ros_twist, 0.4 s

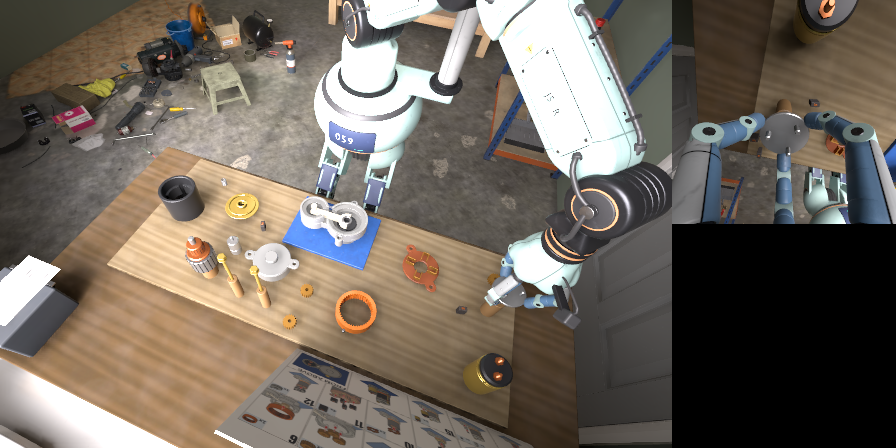R 450 430 914, 1 1 -100, -25 -97 -1, 53, tips 0 -33 146, 30 17 146, -31 18 147. Base. Camera 782 206 1438, -54 -17 -82, -36 93 4

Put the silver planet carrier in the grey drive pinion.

twist: {linear: {x: -0.022, y: -0.122, z: 0.078}, angular: {x: 0.00, y: 0.00, z: 0.00}}
gripper: {position: 0.038}
thumb: {thumb_x: 0.000, thumb_y: 0.000, thumb_z: 0.000}
index: {index_x: 0.000, index_y: 0.000, index_z: 0.000}
middle: {middle_x: 0.000, middle_y: 0.000, middle_z: 0.000}
cmd_vel: {linear: {x: 0.000, y: 0.000}, angular: {z: 0.000}}
